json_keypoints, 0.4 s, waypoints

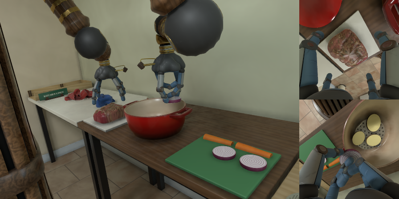R 500 -22 191, -1 0 -100, 95 32 -1, 69, tips 0 -37 176, -25 0 114, 1 52 179, 6 0 165. L 441 437 144, 0 0 -100, 23 -97 0, 195, tips 0 110 179, 110 0 179, 0 -110 179, -110 0 179. Base. Camera -51 -647 416, 56 79 -26, 79 -60 -11
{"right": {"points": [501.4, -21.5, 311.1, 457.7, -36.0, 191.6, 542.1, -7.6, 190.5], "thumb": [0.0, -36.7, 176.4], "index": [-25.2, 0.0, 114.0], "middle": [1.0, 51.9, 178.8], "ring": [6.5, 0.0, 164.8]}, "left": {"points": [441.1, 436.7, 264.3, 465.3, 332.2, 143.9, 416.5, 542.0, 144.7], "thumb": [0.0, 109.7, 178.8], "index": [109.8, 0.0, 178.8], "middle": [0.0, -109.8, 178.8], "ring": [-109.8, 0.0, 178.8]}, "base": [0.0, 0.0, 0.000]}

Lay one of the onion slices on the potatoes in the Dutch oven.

{"right": {"points": [496.1, 42.3, 251.5, 459.2, 39.4, 131.5, 533.2, 44.8, 131.6], "thumb": [0.0, -30.6, 173.8], "index": [-25.5, 0.0, 113.5], "middle": [0.9, 41.7, 176.2], "ring": [6.9, 0.0, 164.6]}, "left": {"points": [441.0, 437.1, 264.2, 465.1, 332.6, 143.8, 416.4, 542.4, 144.6]}, "base": [0.0, -0.1, 0.000]}
